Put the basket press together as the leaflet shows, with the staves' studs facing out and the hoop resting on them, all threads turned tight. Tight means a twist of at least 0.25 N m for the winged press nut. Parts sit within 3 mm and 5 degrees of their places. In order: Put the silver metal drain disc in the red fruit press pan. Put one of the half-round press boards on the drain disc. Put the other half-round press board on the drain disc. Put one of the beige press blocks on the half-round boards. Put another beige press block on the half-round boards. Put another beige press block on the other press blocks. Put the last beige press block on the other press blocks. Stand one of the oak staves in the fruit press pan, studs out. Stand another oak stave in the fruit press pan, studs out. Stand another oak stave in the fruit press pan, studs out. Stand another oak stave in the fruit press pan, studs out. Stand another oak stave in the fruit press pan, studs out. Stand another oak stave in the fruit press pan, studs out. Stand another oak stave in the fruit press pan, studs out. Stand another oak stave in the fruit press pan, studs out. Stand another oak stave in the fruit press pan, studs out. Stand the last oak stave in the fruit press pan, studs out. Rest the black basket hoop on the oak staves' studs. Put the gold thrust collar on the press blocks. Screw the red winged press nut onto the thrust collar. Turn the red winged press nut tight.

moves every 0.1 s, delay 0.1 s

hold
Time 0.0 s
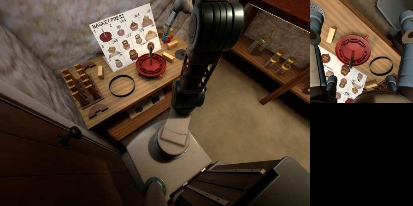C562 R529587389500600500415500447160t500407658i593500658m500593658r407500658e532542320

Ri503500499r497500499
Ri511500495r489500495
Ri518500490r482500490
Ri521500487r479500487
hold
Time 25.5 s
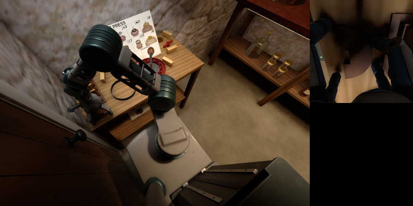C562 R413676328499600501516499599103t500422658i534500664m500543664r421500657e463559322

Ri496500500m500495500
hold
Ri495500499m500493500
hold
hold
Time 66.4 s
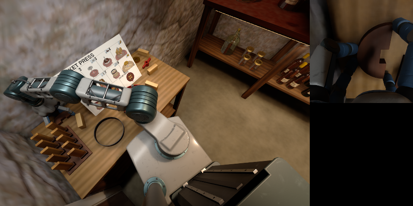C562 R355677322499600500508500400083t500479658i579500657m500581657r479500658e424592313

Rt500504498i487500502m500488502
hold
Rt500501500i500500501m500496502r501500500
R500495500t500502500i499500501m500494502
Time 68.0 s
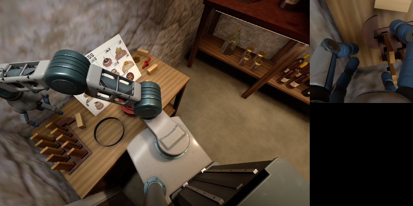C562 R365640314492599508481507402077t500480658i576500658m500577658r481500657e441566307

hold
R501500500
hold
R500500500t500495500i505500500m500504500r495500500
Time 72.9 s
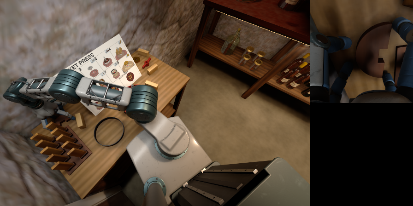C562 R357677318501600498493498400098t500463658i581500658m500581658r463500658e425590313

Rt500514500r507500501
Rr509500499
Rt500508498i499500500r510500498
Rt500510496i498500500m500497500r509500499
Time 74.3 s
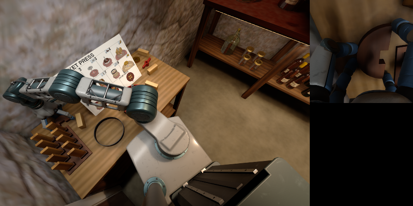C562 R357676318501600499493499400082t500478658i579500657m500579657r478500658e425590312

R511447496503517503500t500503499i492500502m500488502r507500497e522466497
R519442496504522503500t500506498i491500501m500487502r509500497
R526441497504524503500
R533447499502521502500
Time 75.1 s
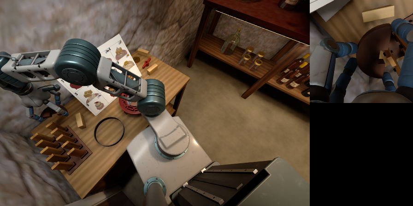C562 R381636319496600505451502413081t500479658i578500657m500579658r478500658e457557315

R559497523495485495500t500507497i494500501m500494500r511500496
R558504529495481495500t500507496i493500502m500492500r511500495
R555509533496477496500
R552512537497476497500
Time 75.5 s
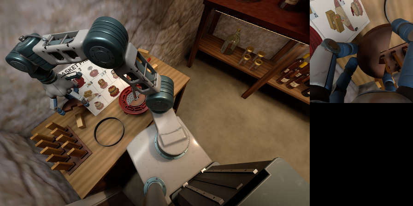C562 R402635327500600500467500406080t500480658i578500656m500579657r479500658e471552321

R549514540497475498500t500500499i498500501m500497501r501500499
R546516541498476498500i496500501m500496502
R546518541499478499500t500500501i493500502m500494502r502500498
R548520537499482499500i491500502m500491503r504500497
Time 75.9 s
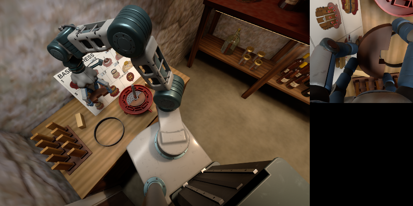C562 R425641346504600497506497400081t500479657i579500657m500579657r478500658e488549330

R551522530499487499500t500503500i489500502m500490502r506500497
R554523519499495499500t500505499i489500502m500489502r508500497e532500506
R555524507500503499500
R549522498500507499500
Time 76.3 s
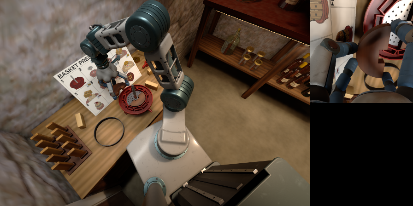C562 R444650356505600496521495402080t500478659i576500658m500578658r478500658e498549332

R535520494500508499500
R520515495499506499500t500503497i501500499m500499499r504500499
R509506498t500504495i501500498m500500498r506500499
R502501499500501499500t500506494i501500498m500502498r508500498
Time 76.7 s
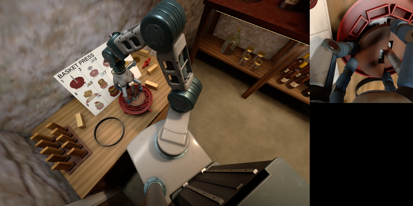C562 R460659355506600495511494401081t500478658i578500658m500578658r478500658e506548332

Rt500507494i499500498m500499498r510500497
Rt500507497i496500500m500496500r510500496
Rt500505501i492500502m500491502r509500496
R500503501501499501500
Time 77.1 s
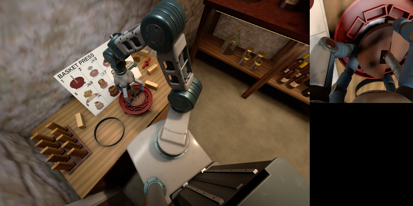C562 R460659355507600495510494401081t500481654i580500655m500581655r481500658e505548332

R500506502501499502500
R500507501501499502500
R501506500
R500504499
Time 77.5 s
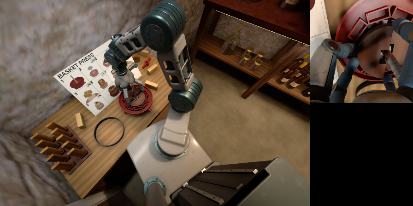C562 R460661355504600496512496401080t500481657i580500656m500580656r481500658e505549332

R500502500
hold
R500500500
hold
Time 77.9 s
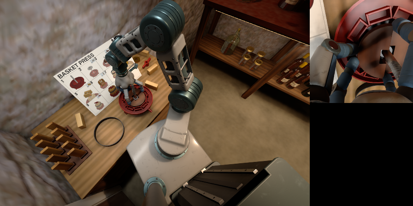C562 R460662355504600496512496401080t500481657i580500656m500580656r481500658e505549332

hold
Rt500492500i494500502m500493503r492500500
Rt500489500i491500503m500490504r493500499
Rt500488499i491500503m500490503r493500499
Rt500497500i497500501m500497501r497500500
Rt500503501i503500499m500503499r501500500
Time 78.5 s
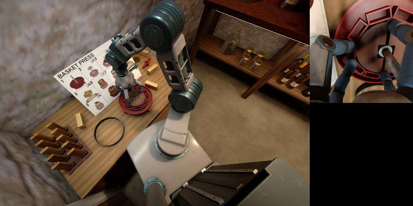C562 R460662355504600496512496401082t500471657i573500659m500572659r474500657e505549332

Rt500506500m500505498
Rt500504500i504500499
Rt500502500
hold
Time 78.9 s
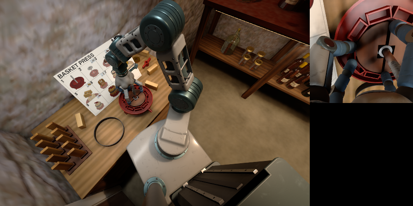C562 R460662355504600496512496401082t500476658i576500658m500576658r475500657e505549332

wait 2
R500500499498501498500
R500501498497502496500
R501501498497501495500
R502501498497501496500
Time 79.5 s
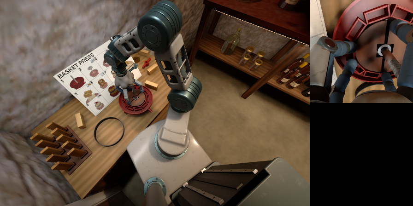C562 R460662355508599493510493401082t500476657i576500658m500576657r475500657e503549333

R502501498498500497500r501500501
R502502498498500498500
hold
R503502498t500501500
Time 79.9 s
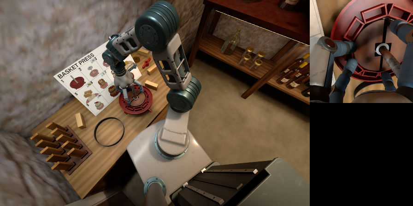C562 R460662354511599491509490401082t500476657i576500658m500577657r476500658e501550334

hold
hold
R501500500r501500499
R500497501500500499500t500499500
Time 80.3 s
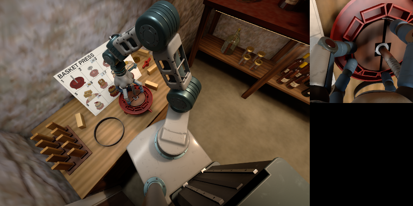C562 R461662354511599490509489401081t500476657i576500658m500577657r476500658e502550334

R498492502501500501500
R498487502502500502500
R499490501r499500500
hold
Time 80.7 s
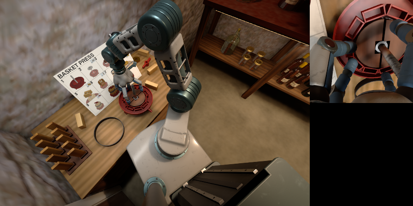C562 R460658355509599492509491401082t500475658i576500658m500577657r477500657e503549333

hold
hold
hold
Rt500486500i503500501m500489501r492500500
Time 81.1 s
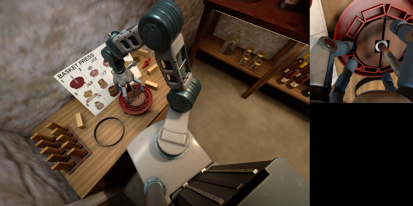C562 R460658355510599492509491401082t500475658i576500658m500577657r476500657e504549333

Rt500483501i515500496r484500504
Rt500482501i517500495m500490500r484500504
Rt500480500i516500494m500493499r484500503
Rt500481499i516500493r483500502
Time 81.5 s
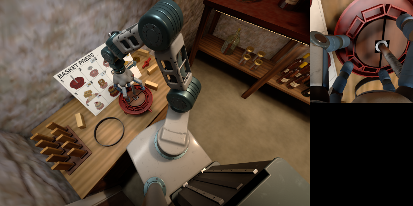C562 R460658355510599492509491401090t500457659i590500655m500566658r461500661e504549333

Rt500485499i514500494r483500501
Rt500492499i511500495r483500500
Ri508500497r483500500
Ri506500497r483500499
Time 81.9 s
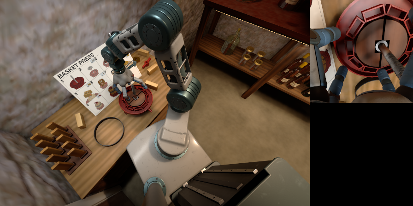C562 R460658355510599492509491401104t500439657i605500648m500563657r442500662e504549333

Ri506500497r483500498
Ri506500497r483500497
Rr483500496
Ri505500498r483500495
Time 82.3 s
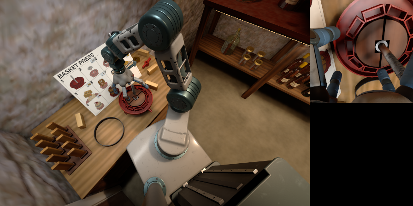C562 R460658355510599492509491401105t500438657i613500645m500562657r421500660e504549333

R502495503501506501500i505500497r483500494
R506485510503516504500i505500497r484500493
R514477519504528506500i505500496r484500492
R522474528504538506500i505500497r484500492
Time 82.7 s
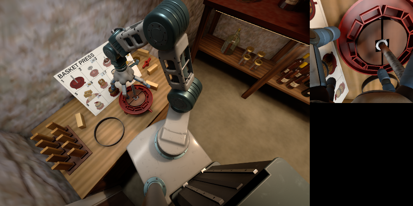C562 R462654358505600494494494400105t500438657i618500642m500562657r401500653e507547332

R529478537503543504500i504500497r487500492
R537487543502544502500i503500498r490500494
R541497547502540500500r492500495
R542505548501534498500
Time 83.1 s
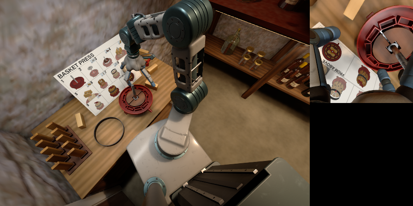C562 R474646374497600498438496422105t500438657i623500638m500562657r386500644e520545331

R538511550500524498500r495500496
R532516553500514498500r495500496
R526521554500501497500r495500497
R518524554500488497500
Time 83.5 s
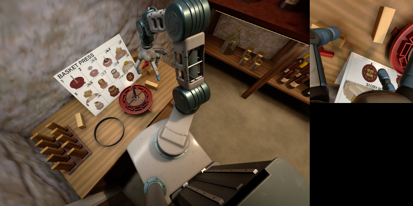C562 R489651395499600498417498445105t500438657i624500638m500562657r380500640e521548341

R511526546499482497500r497500498
R507525533500484498500e493525530
R502519519501489499500
R500508507501494500500
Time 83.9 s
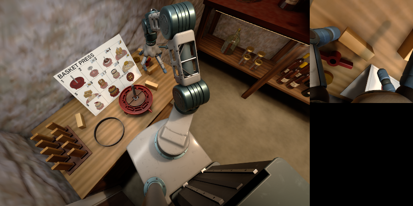C562 R495662412503600496430499429105t500438657i624500638m500562657r376500638e518559357

R498502501
hold
hold
R500509500
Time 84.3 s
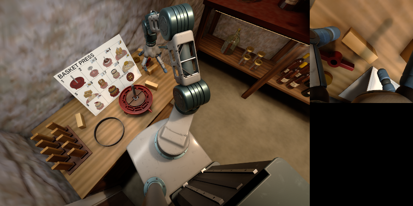C562 R494663413503600497432500427105t500438657i624500638m500562657r376500638e517561359

R500518500
R500521500
R500518500
R500511499
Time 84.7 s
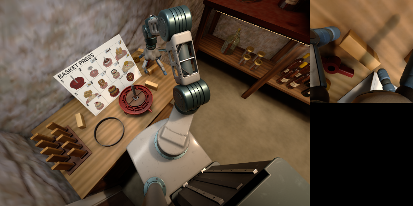C562 R494671414503600497432500427105t500438657i624500638m500562657r376500638e516564361

R500504499
hold
hold
Rt500512500m500488500
hold
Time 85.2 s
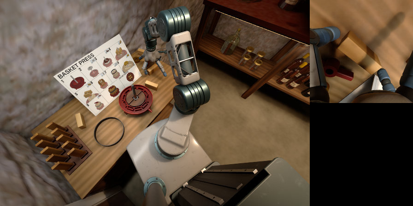C562 R494672413503600497432500427105t500438657i624500638m500562657r376500638e516564362

Rt500501500m500498500
Rt500507499i499500501m500488498r502500502
Rt500519496i497500503m500471493r504500504
Rt500531491i495500505m500456485r507500506
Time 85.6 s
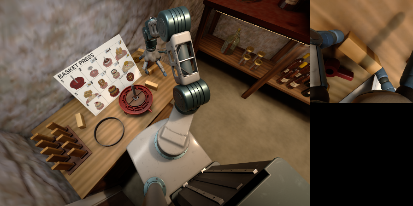C562 R494672413503600497432500427087t500447657i624500638m500553657r376500638e516564362

Rt500527492i493500505m500460486r507500506
Rt500524494i493500505m500463488r507500505
Rt500521495i493500505m500467490r507500505
Rt500519496i493500505m500470492r507500505
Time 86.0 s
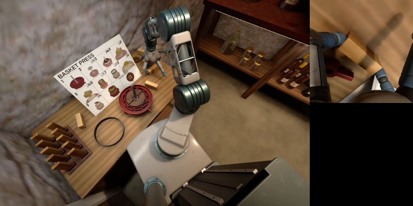C562 R494672413503600497432500427081t500451656i616500644m500551657r385500645e516564362

Rt500517497i493500505m500472493r507500505
Rt500516497i493500505m500474494r507500505
R500499500t500516497i493500504m500475494r507500504
R500498500t500515497i493500504r507500504
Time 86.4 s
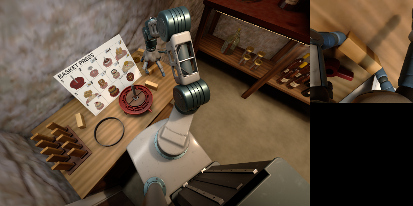C562 R494672413503600497432500427082t500450657i609500649m500551657r392500650e516564362

R500491498i492500504m500476494
R499481495501501500500m500476495r505500502
R498473485502503499500i495500503
R496469471504505499500r503500501
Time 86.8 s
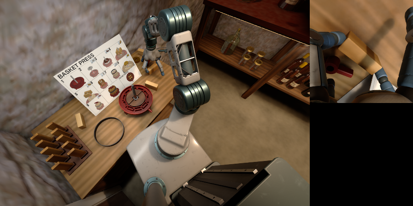C562 R494668412503600498432500427082t500450657i601500654m500551657r399500654e516562359

R493470458506508499500
R491473449506511500500
R488476445505514501500
R485479444503517502500
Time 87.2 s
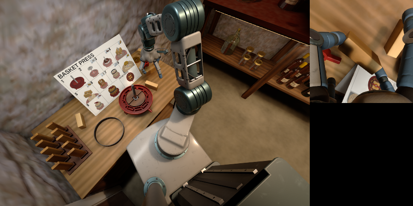C562 R491654394504600506422507437082t500450657i598500656m500551657r401500655e522547337

R482477446502522503500
R479473449501526504500
R478472455500530504500
R479476463498533503500
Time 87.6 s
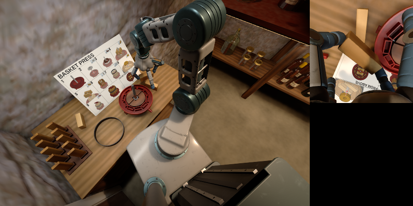C562 R484644372501599510406505467082t500450657i598500656m500551657r402500655e529542322

R481487470496535503500
R484500474495538504500
R488513476494540504500
R490524478493540504500
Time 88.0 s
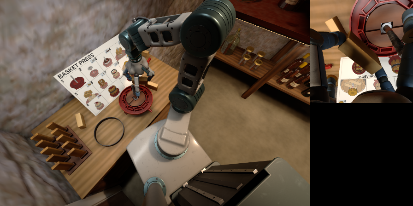C562 R477640361501600506401500512082t500450657i598500656m500551657r402500655e529542320

R492529482493535503500e488503511
R495528487494527502500
R498520492496517501500
R498509497
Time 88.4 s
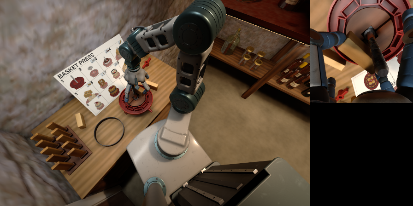C562 R474650353498600498419500558082t500450657i598500656m500551657r402500655e525542323

R499502499
hold
hold
R500504500500500501500
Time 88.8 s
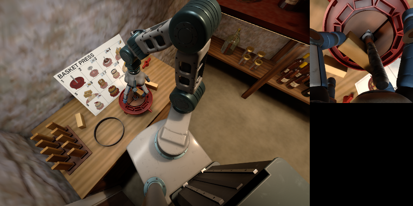C562 R474653352498600497422500563082t500450657i598500656m500551657r402500655e523543324

R501508501
R501508501
R500506501
hold
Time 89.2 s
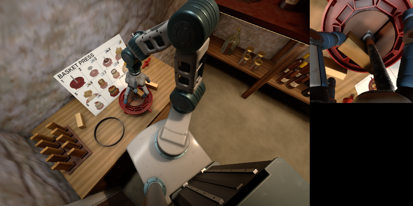C562 R474656352497600496422500563082t500450657i598500656m500551657r402500655e522543325

hold
Rt500511498m500482496r501500501
Rt500504499m500494499r501500500
Rt500499500m500501500r499500500
Rt500497500m500503500r499500500
hold
Rt500498500
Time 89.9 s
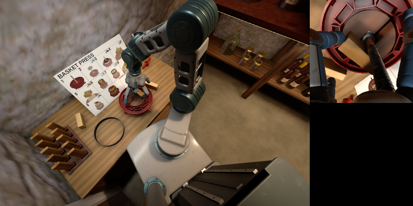C562 R474656352497600497422500563088t500447657i598500656m500554657r401500655e522543325

R500499500
R500491500i511500494r490500494
R500484499t500499500i515500491r486500492
R500487499t500499501i515500491r485500491
Ri514500490r486500490
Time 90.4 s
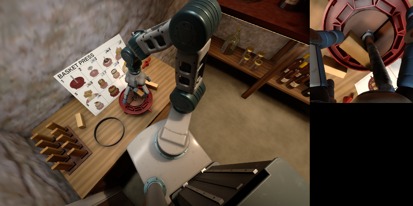C562 R474652352497600497422499563089t500446657i608500650m500554657r391500650e525542323

R499500501499500500500i512500491
Ri509500492r494500495
Ri506500495r495500495
R495497496t500494500m500507500r496500496
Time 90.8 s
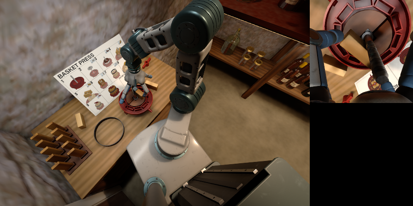C562 R474652352497600496422500563090t500445658i621500641m500554657r380500642e524543323

R486492489499501499500r497500497
R473488482499503497500t500495500
R460486476500504496500
R450487473501504497500
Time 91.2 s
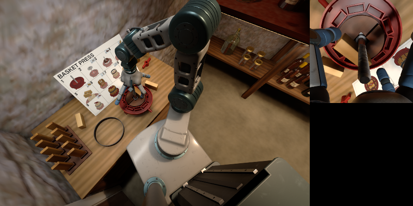C562 R468649348498600495424502565101t500440658i624500638m500560657r377500639e522542323

R445489472501505498500
R443492471502507499500
R443494468502511499500
R444495466503515500500
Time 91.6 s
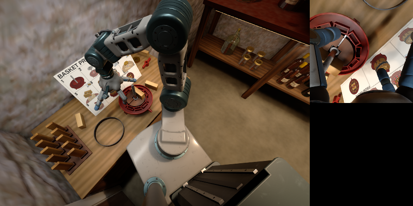C562 R446644336502600497429503571103t500439658i624500638m500561657r376500638e506543323

R446495465503518500500
R446495465504520499500
R445495466504522499500
R444497468505522499500e448515482
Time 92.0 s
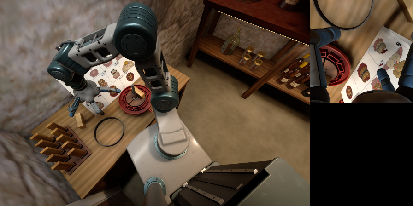C562 R423642322503600501449500586103t500439658i624500638m500561657r376500638e486545319

R444500471505520499500
R450507476503516499500
R458515485501511501500
R469525496499505502500
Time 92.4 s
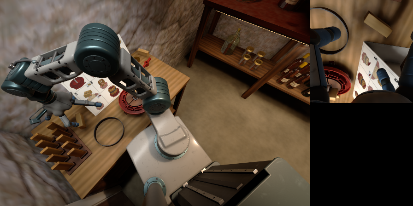C562 R399643308508600506478496597103t500439658i624500638m500561657r376500638e460554310

R480537507497499503500
R488542511496495504500
R496539512496494504500
R501527509497495503500
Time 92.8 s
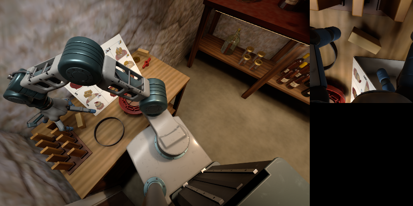C562 R391656309505600503478498598103t500439658i624500638m500561657r376500638e453560311

R502513505
hold
hold
hold
